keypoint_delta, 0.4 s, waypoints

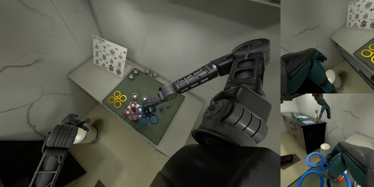R 47 643 170, -7 90 -43, -99 0 16, 13, tips 16 24 124, 16 59 126, 7 45 62, -10 43 56. L -346 567 95, 0 100 0, 76 0 -65, 96, tips 15 12 123, 21 -106 124, 4 -106 125, -13 -107 122. Base. Camera 1673, 0 89 45, 100 0 0

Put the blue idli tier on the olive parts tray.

R531523477488500502514500498t502519495i503482493m500500500r500499500 L500500500 B500500500
